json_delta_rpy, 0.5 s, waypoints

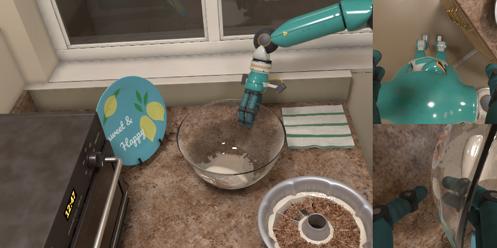R 277 -703 991, 51 18 -84, 79 29 54, 19, tips 0 -18 145, 12 18 146, -12 17 146. L 303 -24 1296, 0 0 -100, 0 -100 0, 126, tips 0 75 145, 12 -74 147, -12 -74 147. Camera 905 -98 1778, -42 -62 -66, -76 64 -11

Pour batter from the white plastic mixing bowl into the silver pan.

{"right": {"position": {"x": -19.6, "y": -6.9, "z": 73.4}, "rotation": {"roll": -2.5, "pitch": 6.8, "yaw": 0.1}, "grip": 0.48, "thumb": {"thumb_x": 0.0, "thumb_y": -21.1, "thumb_z": 0.9}, "index": {"index_x": 0.0, "index_y": 20.3, "index_z": 0.5}, "middle": {"middle_x": 0.0, "middle_y": 20.6, "middle_z": 1.0}}, "left": {"position": {"x": 0.2, "y": 0.0, "z": -0.1}}}
